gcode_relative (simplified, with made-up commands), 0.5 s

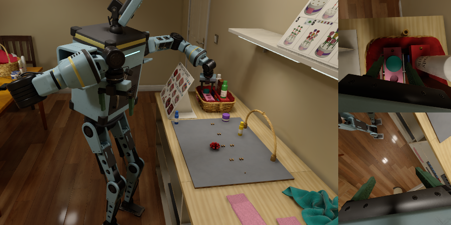R 297 -364 1140, 0 0 -100, 99 17 0, 110. L 354 618 926, -13 40 -91, 95 30 0, 60. Base. Camera 866 -1081 1576, -39 81 -44, 90 44 3

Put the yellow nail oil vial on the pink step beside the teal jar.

T2 G91 G1 X18.4 Y-54.3 Z38.4 A-5.4 B-1.8 C8.9 S50.0
